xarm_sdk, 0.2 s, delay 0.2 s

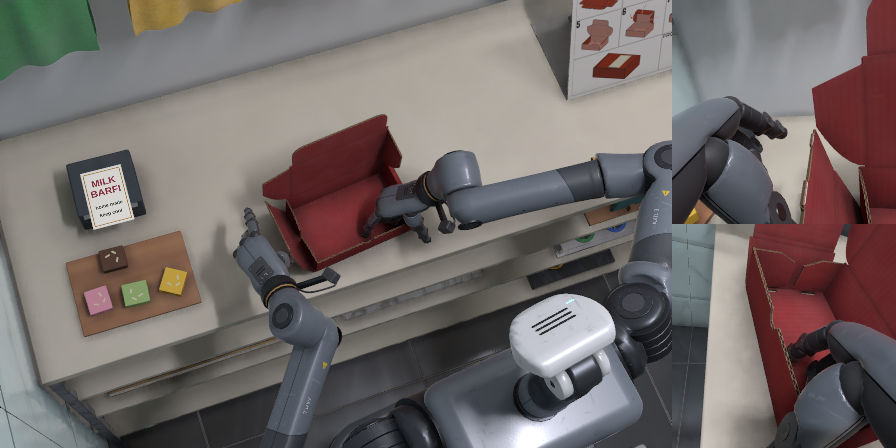R 456 -38 22, -25 2 -97, 59 79 -14, 70, tips 17 -13 122, 29 103 124, 6 44 75, -13 40 67. L 514 204 108, 49 -32 -81, -83 -44 -33, 70, tips 15 13 122, 29 -105 124, 6 -44 75, -13 -40 66. Base. Camera -21 435 1779, 29 -20 -94, -42 -91 6
right.set_servo_cartesian([456.5, -38.2, 21.7, -171.8, -11.9, 141.5])
right.set_gripper_position(619)
right.move_thumb(17.4, -13.0, 121.9)
right.move_index(28.7, 102.7, 124.1)
right.move_middle(5.6, 44.1, 75.0)
right.move_ring(-13.1, 40.3, 66.9)
left.set_servo_cartesian([514.4, 204.4, 107.6, -157.5, -29.0, -73.4])
left.set_gripper_position(622)
left.move_thumb(15.4, 12.6, 121.7)
left.move_index(28.9, -104.7, 123.9)
left.move_middle(5.6, -43.5, 75.1)
left.move_ring(-13.1, -40.4, 66.4)
base.move(0.0, 0.0, 0.0)

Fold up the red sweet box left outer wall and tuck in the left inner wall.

right.set_servo_cartesian([448.2, -43.4, -2.6, -165.6, -12.1, 140.8])
right.set_gripper_position(486)
right.move_thumb(17.4, -13.1, 121.3)
right.move_index(27.5, 90.3, 126.6)
right.move_middle(5.6, 44.0, 74.2)
right.move_ring(-13.1, 40.2, 67.0)
left.set_servo_cartesian([524.0, 195.1, 103.1, -160.7, -29.3, -71.8])
left.set_gripper_position(568)
left.move_thumb(19.3, 7.1, 124.0)
left.move_index(28.8, -105.8, 123.5)
left.move_middle(5.6, -43.6, 75.4)
left.move_ring(-13.3, -40.8, 66.7)
base.move(0.1, 0.0, 0.0)
